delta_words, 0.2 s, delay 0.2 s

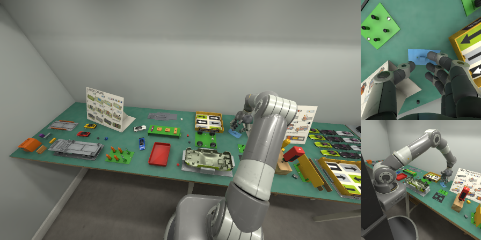R 467 739 634, 0 100 0, -70 0 71, 27, tips 0 -26 176, 30 23 178, 0 23 178, -30 23 178. Base. Camera 810, 0 71 70, 100 0 0

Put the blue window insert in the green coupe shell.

R left 1 down 7 away 1 tipaway 0 open 1t500500500i500500500m500500500r500500500 B500500500
